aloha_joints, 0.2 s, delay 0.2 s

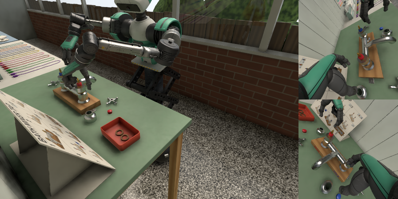R joints 117 50 -88 115 77 -74 49, 522 -95 1012, 1 -1 -100, 95 32 1, 69, tips 15 5 124, 24 88 125, 6 89 125, -10 40 66, -21 39 59. L joints 101 37 -69 65 101 -77 -34, 648 162 1004, 0 -1 -100, -48 88 -1, 69, tips 15 -5 124, 24 -89 126, 6 -88 126, -10 -40 66, -22 -39 60. Torso joints 182. Base. Camera 943 839 1380, -61 -56 -56, -66 75 -4
[1.761, 0.647, -1.201, 1.139, 1.771, -1.351, -0.593, 0.72, 0.015, -0.005, 0.124, 0.024, -0.089, 0.126, 0.006, -0.088, 0.126, -0.010, -0.040, 0.066, -0.022, -0.039, 0.060, 2.047, 0.876, -1.531, 2.011, 1.343, -1.283, 0.863, 0.72, 0.015, 0.005, 0.124, 0.024, 0.088, 0.125, 0.006, 0.089, 0.125, -0.010, 0.040, 0.066, -0.021, 0.039, 0.059, 0.182, 0.000, 0.000, 0.000]

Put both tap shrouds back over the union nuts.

[1.658, 0.740, -1.220, 1.197, 1.679, -1.204, -0.474, 0.72, 0.015, -0.004, 0.125, 0.023, -0.089, 0.126, 0.006, -0.088, 0.126, -0.010, -0.040, 0.065, -0.021, -0.039, 0.059, 1.903, 1.001, -1.556, 2.113, 1.367, -1.072, 0.553, 0.72, 0.014, 0.006, 0.124, 0.024, 0.089, 0.125, 0.007, 0.089, 0.125, -0.010, 0.040, 0.066, -0.021, 0.039, 0.059, 0.182, 0.000, 0.000, 0.000]
